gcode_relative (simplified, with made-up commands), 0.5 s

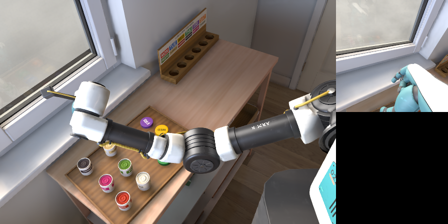R 697 -312 232, 45 6 -89, 14 -99 0, 41, tips 15 8 124, 15 85 125, 6 44 74, -10 40 66, -21 39 60. Base. Camera 354 242 848, 7 -67 -74, -100 -2 -8

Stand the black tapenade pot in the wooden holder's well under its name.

G91 G1 X10.6 Y35.2 Z-45.0 A0.1 B0.1 C4.5 S40.8
M100 (index) 1.1 0.8 0.0
